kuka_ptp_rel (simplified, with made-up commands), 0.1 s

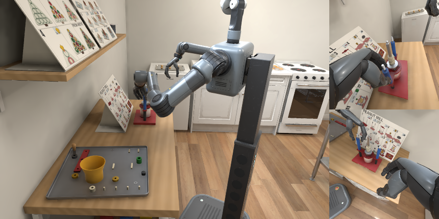R joints 24 72 -20 116 89 -73 13, 514 -255 273, -32 13 -94, 83 51 -21, 40, tips 17 18 124, 26 75 125, 6 75 124, -15 75 121. L joints 29 45 -40 112 54 -57 34, 559 59 193, -16 -33 -93, -90 45 -1, 34, tips 17 -22 124, 26 -73 125, 6 -72 124, -15 -72 121. Torso joints 838. Base. Camera -257 1271 739, 44 -81 -40, -87 -49 3

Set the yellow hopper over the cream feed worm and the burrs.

R: GRIP(39.9)
L: PTP_REL {A1 0.28, A2 0.19, A3 0.32, A4 0.43, A5 0.31, A6 -0.53, A7 0.26}
L: GRIP(35.0)
